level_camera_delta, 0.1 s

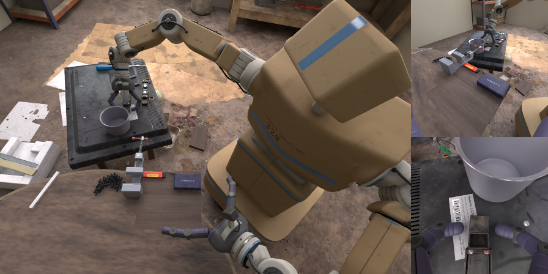R -267 715 607, 9 81 -59, -99 1 -14, 42, tips 0 -29 130, 0 29 131. L 43 506 158, -59 40 70, 77 0 64, 126, tips 0 102 126, 0 -102 129. Camera 1121, 10 82 57, 99 -13 0

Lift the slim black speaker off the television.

R498500519500500500499t500500500i500500500 L500500500t500501500i500500500
